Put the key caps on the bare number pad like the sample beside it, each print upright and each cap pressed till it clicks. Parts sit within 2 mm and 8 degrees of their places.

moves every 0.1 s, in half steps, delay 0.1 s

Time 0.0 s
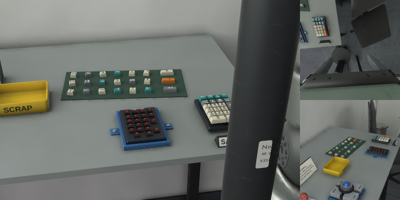C531 R599593477500600500598500517110e561502402

hold
R497502501500498500500
R490504505500496500495
R477506510500492500500
R466510517500488500494
R453516522500482500500
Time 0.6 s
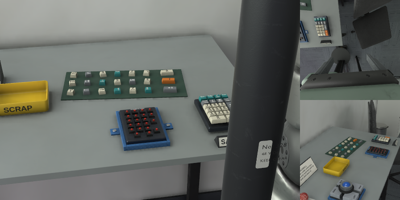C531 R596594479500600500598500522099e561502402

R440520528500478500493
R427524534500474500500
R416528538500470500491
R407532545500466500500
R399534549500462500490
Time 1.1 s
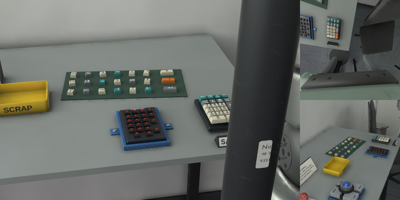C531 R576600488500600500589500545083e557503408

R392536552500460500500
R385536552502458501490
R382538555502456501500
R381538557500456500490
R381540557499458502500
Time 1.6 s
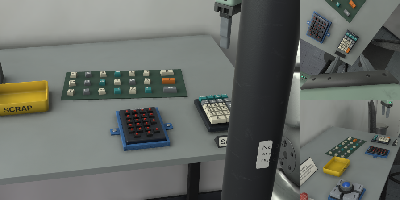C531 R545611503501600500564500577053e549509421

R382540555501458503491
R387538553502458501500
R392536552502458501493
R399532549500462500500
R405530545500466500494
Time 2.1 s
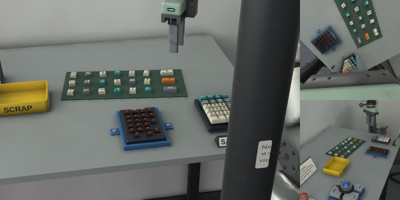C531 R514621518500600500529500596037e538522438

R414528539502470501500
R427526534502472501496e462550532
R440520528502476501500e466546527
R450516523502482501500
R465512519499488502500
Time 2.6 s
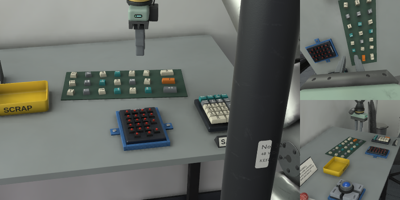C531 R493628527501600500503500600027e527537449

R476508512499492502500
R489504506500496500500
hold
hold
hold
hold
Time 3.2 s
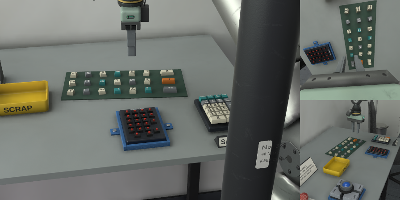C531 R489629530500600500498500600027e525542452

R499514502
R501530503
R500554504
R500570504500502500500
R500580504
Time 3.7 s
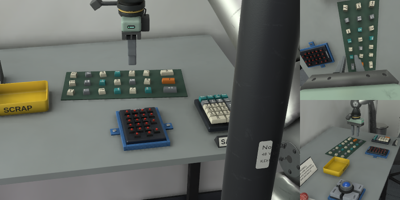C531 R489636530500600500498500600027e524545454

R500578504502502501500
R501562503
R500540500
R500518500
hold
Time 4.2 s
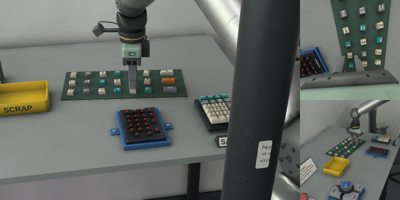C531 R489654531500600500499500600027e523553458

hold
hold
hold
R498516499
R498528499
R498528499
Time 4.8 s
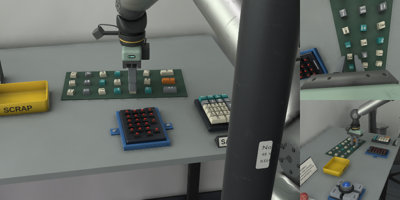C531 R489657531500600500499500600027e522554459

R500516500
R500508500
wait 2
R500500500
R500498500
R499496502
R499496502500500500487
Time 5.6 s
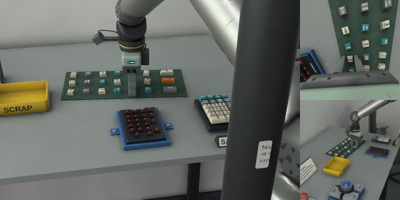C531 R489660531500600500499500600027e522557459

R500500500
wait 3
R500500500500500500495
hold
hold
R500490500
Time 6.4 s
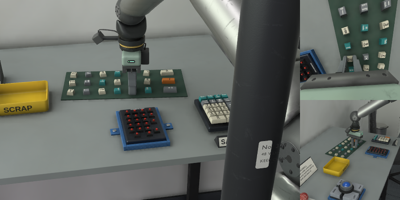C531 R489659531500600500499500600018e522557459

R501478498
R499464485500496500500
R500458468500494500500
R500458440500492500500
R498468416498492499500
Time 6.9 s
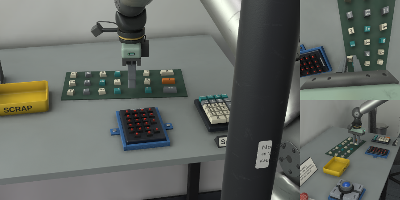C531 R489651526500600501496499600018e523550456

R499484399498490499500
R499496388500488500500e499432442
R499500388500490500500e497440443
R499500399498490499500e500452451
R501504421498492499500
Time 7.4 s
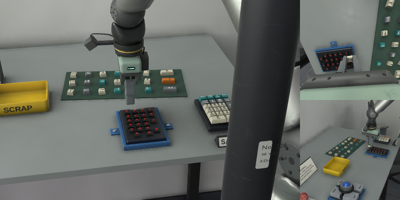C531 R488648500500600501487499599018e524530441

R498506444498494499500
R499508470
R500508489500498500500
hold
hold
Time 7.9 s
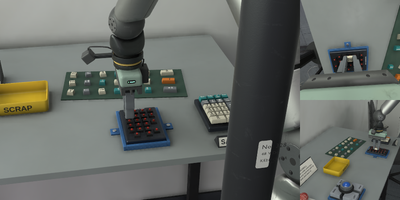C531 R488650487500600500482500598018e523525435

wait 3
R500510500
R498518499
R498518499
R500514500
hold
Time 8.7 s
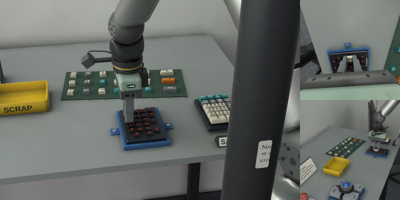C531 R488652487500600500482500598018e522527437

hold
hold
R500502500500500500510
R500502500500500500504
hold
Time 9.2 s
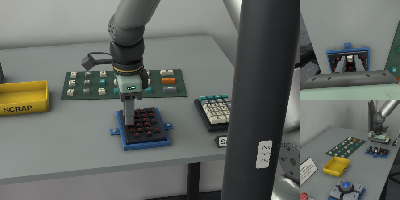C531 R488653487500600500482500598027e522527437

hold
hold
hold
R500490500
R500482500
R500484500
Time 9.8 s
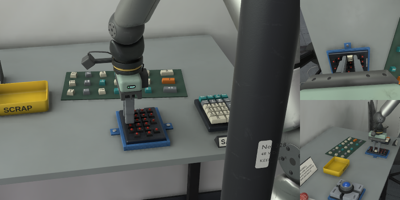C531 R488652487500600500482500598022e523527437

R499494502500500500478
hold
R500502500
hold
R500504500
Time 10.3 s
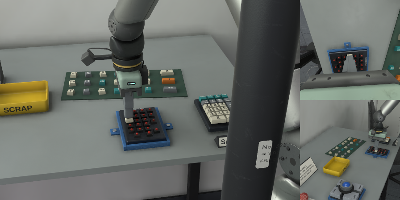C531 R488651487500600500482500598000e523526436

R500508500
R500512500
R500514500
R500518500
R500518500
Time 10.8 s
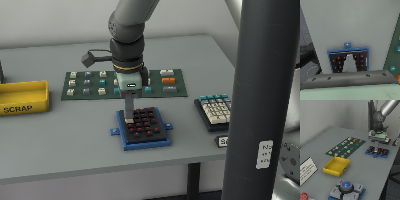C531 R488651487500600500482500598000e523526437

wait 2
R500516500500498500500
R499512502
R496506505500492500500
R490498513502484501526
R479490531508474501500
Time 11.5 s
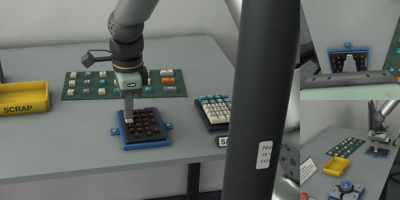C531 R487651487500600500478500597000e523527437

R470482549513468499500
R459480568517460496500
R448486583520454493500
R440492595523448490500
R432496602526446489500
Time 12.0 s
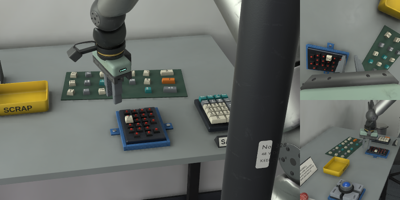C531 R477648505501599515444488582026e520531440

R429500612527444485500
R428500614529444481500e449576525
R429500610528448479500e450584523
R433500605526452478500e456594526
R441506595523458479500
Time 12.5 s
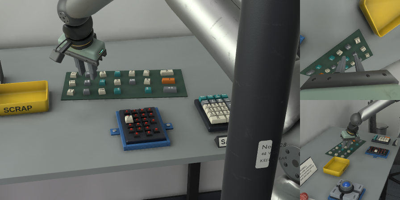C531 R457647535504592539409487540026e508551448

R448510583521462480500
R458518563517470483500
R470524549514478486500
R482524530507486492500
R493518512503492497500
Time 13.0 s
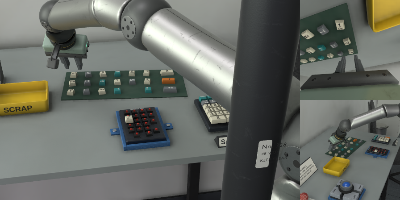C531 R446651552505584553401498512026e500579453

R499508504503496499500
hold
R500502500500500500500
R500500500
hold
R500502500
R500514500
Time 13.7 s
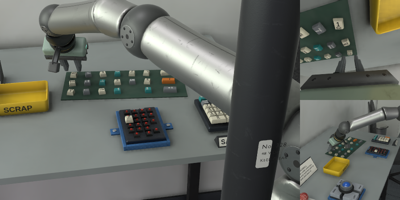C531 R446653554504584555400500508026e499583454

R500524500
R500524500
R500516500
hold
hold
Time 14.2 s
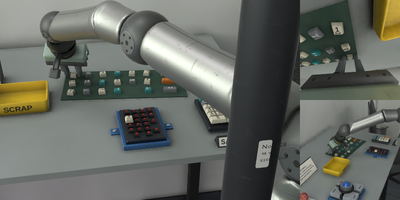C531 R446658554504584555400500508026e499586454

R500500500500500500488
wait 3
R500500500500500500496
hold
hold
R500496500
R501490498499502502500
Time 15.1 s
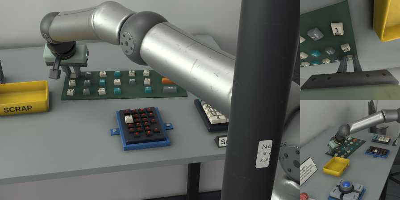C531 R446658554504584555400500508017e499587454

R507480492499508504500
R513472484498516506500
R524468466496524505500
R537468448492530505500
R552470432490538505500
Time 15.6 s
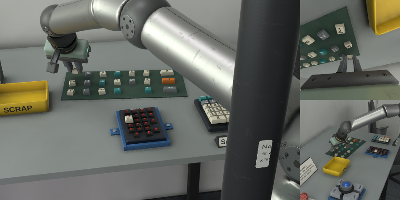C531 R449652550507585553402496519017e499575452

R561476421490544505500
R570486407490550503500
R576492399491554501500
R580498394493556497500
R581500390493558495500
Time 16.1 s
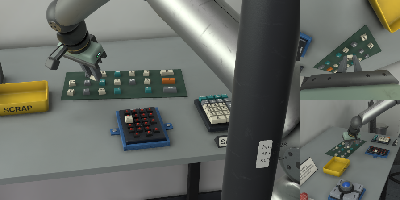C531 R466647527523589539419495559017e501550442

R581500392497556492500
R579500396497554490500
R572502404500550489500
R565502416500544489500e492478465
R554504429502536490500
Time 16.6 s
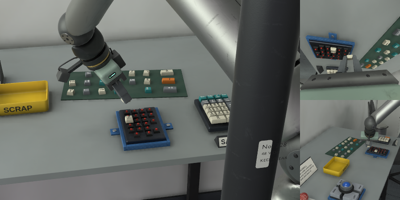C531 R488647498544588520458500591017e501536430

R542506441502528490500
R529506460501520492500
R518504477501512496500
R509508488
R501514496
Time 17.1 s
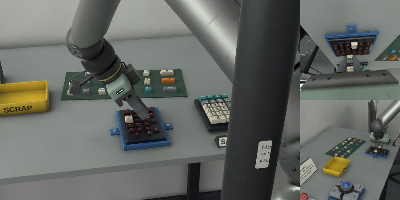C531 R498648484554584510481500598017e500534425

R500518500
R499516502
R500512500
R500508500
hold
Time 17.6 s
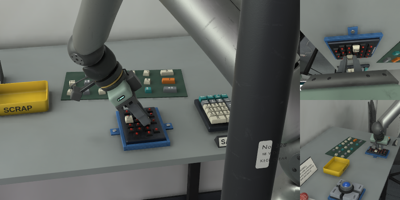C531 R498652484554584510481500598017e498536426

hold
hold
R500500500500500500510
R500500500500500500504
hold
hold
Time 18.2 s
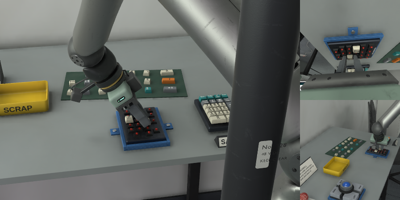C531 R498652484554584510481500598021e498536426

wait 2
R500488500
R500478500
R506482502
R512494502500500500478
R509500504
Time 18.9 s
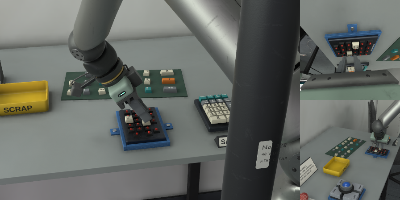C531 R499649484554584510481500598021e500534425

R502502501
hold
R500504500
R500508500
R500512500
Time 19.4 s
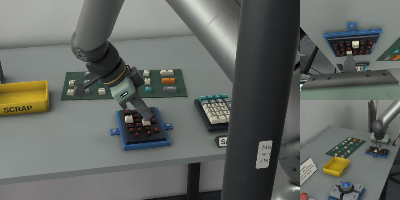C531 R500650484554584510481500598000e500534425

R500512500
R500518500
hold
hold
R500514500
R500510500501504503500
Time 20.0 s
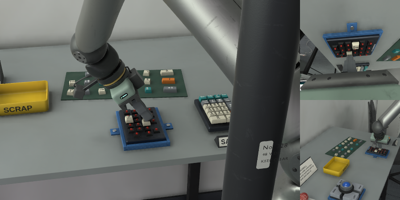C531 R500650484554583510481500598000e499535426

R498502506507512505500
R493494517512520507526
R486488542521532512500
R481484566528544522500
R471486590533556530500
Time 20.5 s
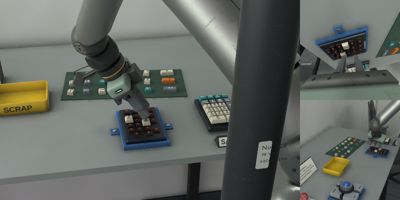C531 R498648491550586510502487599026e500535426

R464490608536564535500
R461494622533570536500
R457498631531574542500
R456500635528574543500
R457500633524574544500
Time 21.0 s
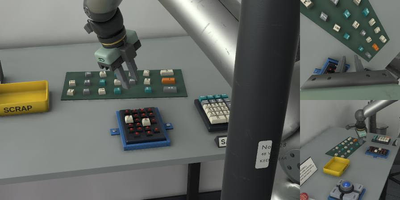C531 R488646519528595513561471574026e503545440

R459504621516570541500
R464510608511562537500
R470522587509550531500
R479532565506540524500
R488532536502526516500
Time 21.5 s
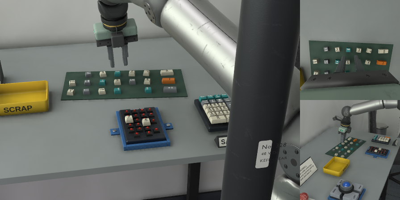C531 R478649552502598518599495515026e510570458

R494528515501512509500
R496514505501504503500
hold
hold
hold
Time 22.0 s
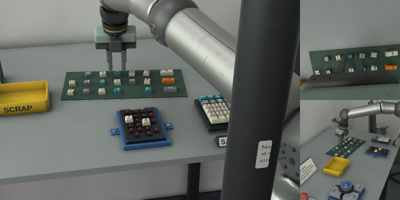C531 R477654555499598519600500506026e512582462

R500514500
R500526500
R500526500
R500514500
R500508500
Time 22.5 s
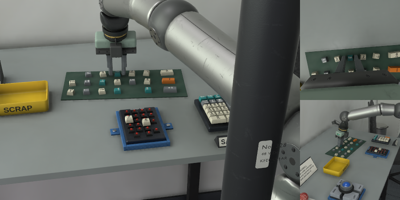C531 R477658555499598519600500506026e512584463

hold
hold
R500498500500500500488
hold
R500500500
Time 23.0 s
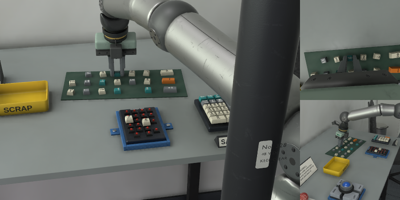C531 R477659555499598519600500506017e512584463

hold
R500500500500500500496
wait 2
R500492500
R501482498
R504468484500498500500
R508460469
R514460443500496500500e480384453
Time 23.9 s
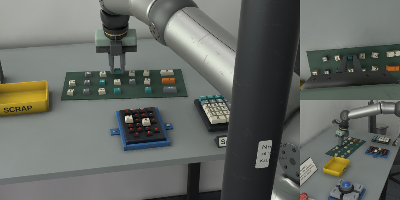C531 R477655554499598519600500507017e512578461

R520468422500494500500
R525478398500494500500
R530492379499494497500
R532500369499494497500
R533502367498492499500
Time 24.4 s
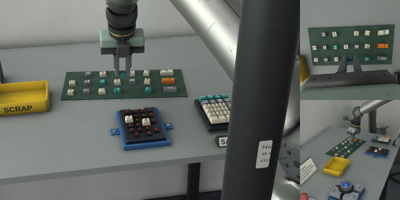C531 R483648531498598520599500512017e509545445

R532502379496494499500
R527504397496496499500
R519508424498496499500
R513510449
R506512474
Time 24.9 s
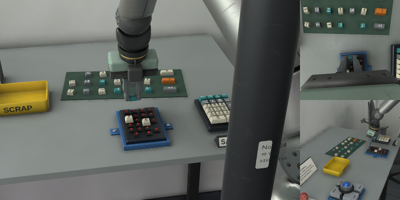C531 R490648501497598519598500517017e513527429

R503514493
R500516500
R500516500
R500514500
R500510500
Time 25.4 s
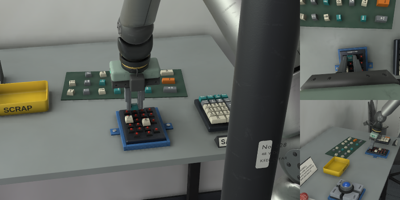C531 R491652498497598519598500518017e512527429

hold
hold
hold
R500500500500500500510
R500500500500500500505
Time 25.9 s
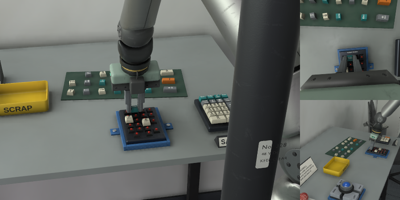C531 R491653498497598519598500517018e512528430

hold
hold
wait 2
R500488500
R501478503
R499482508
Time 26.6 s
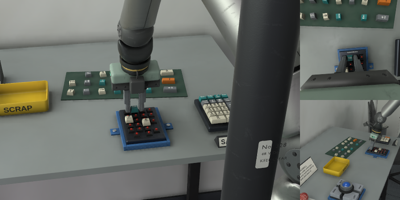C531 R491652498497598519598500517022e512527430

R497494514500498500478
R498500510
R500500504500500500500
R499502502
R500506500
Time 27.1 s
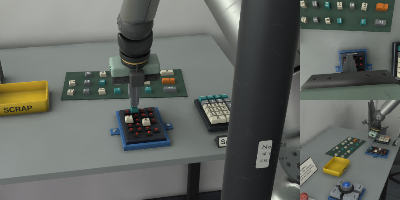C531 R491650500497598519598500518000e513527430

R500508500
R500510500
R500512500
R500518500
hold
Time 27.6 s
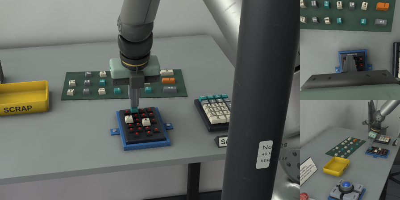C531 R491651500497598519598500518000e513528430

hold
R498514499
R499508502
R499500508500502500500
R497492518500504500526
R497484542498506499500
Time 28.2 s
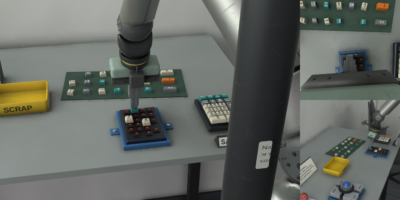C531 R490651501497598519599500517000e513528431

R496480565497508501500
R495488590497510501500
R495494607496512500500e489562556
R493498617496512500500
R492500619496510500500
